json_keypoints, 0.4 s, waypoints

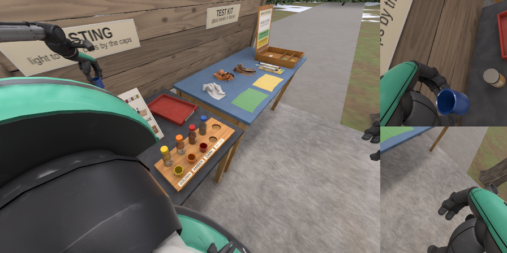R 519 -134 311, 0 0 -100, 99 14 0, 50, tips 15 14 124, 24 79 125, 6 79 126, -10 40 66, -21 39 59. L 160 795 309, -14 6 -99, -71 -70 6, 32, tips 15 -23 124, 23 -72 125, 6 -69 125, -10 -43 56, -22 -42 51. Base. Head 45 45. Camera 74 58 584, 47 50 -73, 71 -71 -3
{"right": {"points": [519.5, -134.7, 431.5, 484.5, -139.4, 311.5, 554.2, -129.6, 311.4], "thumb": [15.4, 13.7, 124.5], "index": [23.6, 79.1, 125.4], "middle": [6.1, 79.0, 125.7], "ring": [-10.1, 40.0, 65.9], "little": [-21.1, 39.5, 59.0]}, "left": {"points": [177.0, 787.7, 427.3, 141.5, 776.8, 310.2, 178.5, 813.6, 307.2], "thumb": [14.8, -23.2, 124.2], "index": [23.3, -71.8, 125.2], "middle": [5.9, -68.9, 124.7], "ring": [-9.9, -42.7, 55.8], "little": [-22.0, -41.8, 50.8]}, "base": [0.0, 0.0, 0.000], "head": [0.783, 0.785]}

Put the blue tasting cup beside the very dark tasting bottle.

{"right": {"points": [519.3, -135.0, 431.5, 484.4, -139.6, 311.6, 554.0, -129.8, 311.5], "thumb": [15.5, 13.7, 124.5], "index": [23.6, 79.9, 125.3], "ring": [-10.2, 39.9, 65.8], "little": [-21.5, 39.6, 58.5]}, "left": {"points": [263.4, 656.6, 453.2, 234.2, 663.4, 335.5, 269.1, 676.1, 333.5], "thumb": [17.1, -43.4, 118.8], "index": [22.1, -60.7, 122.5], "middle": [5.8, -60.4, 121.7], "ring": [-10.1, -42.2, 56.1], "little": [-21.5, -41.1, 51.2]}, "base": [0.0, 0.2, 0.000]}
